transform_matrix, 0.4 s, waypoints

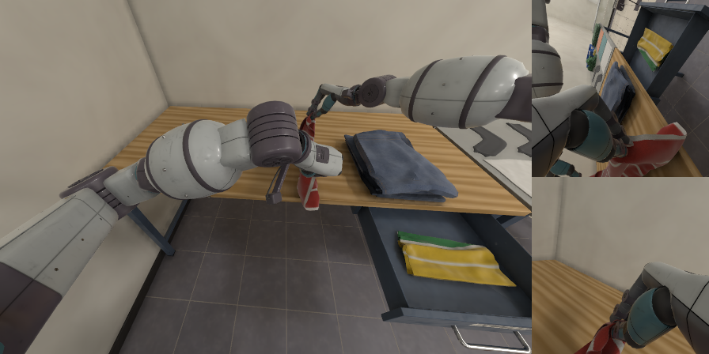R 954 -122 998, 21 47 -86, 88 29 38, 0, tips 20 44 154, 31 61 154, 6 63 155. L 614 -87 987, 62 6 -78, -9 100 0, 0, tips 19 -52 154, 29 -65 155, 5 -64 155. Base. Head 5 45. Camera 235 7 1329, 70 6 -71, 9 -100 0
right matrix: -0.428 0.878 0.213 0.954 0.835 0.294 0.466 -0.122 0.346 0.377 -0.859 0.998; gripper: 0.000; thumb: 0.020 0.044 0.154; index: 0.031 0.061 0.154; middle: 0.006 0.063 0.155
left matrix: -0.778 -0.092 0.622 0.614 -0.070 0.996 0.059 -0.087 -0.624 0.002 -0.781 0.987; gripper: 0.000; thumb: 0.019 -0.052 0.154; index: 0.029 -0.065 0.155; middle: 0.005 -0.064 0.155
base: 0.000 0.000 0.000
head: 0.087 0.785

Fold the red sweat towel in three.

right matrix: -0.429 0.878 0.213 0.953 0.834 0.294 0.466 -0.120 0.346 0.378 -0.859 0.996; thumb: 0.025 0.078 0.140; index: 0.028 0.041 0.145; middle: 0.007 0.051 0.149
left matrix: -0.778 -0.093 0.622 0.613 -0.071 0.996 0.060 -0.085 -0.625 0.003 -0.781 0.984; thumb: 0.025 -0.084 0.140; index: 0.029 -0.043 0.146; middle: 0.006 -0.054 0.150
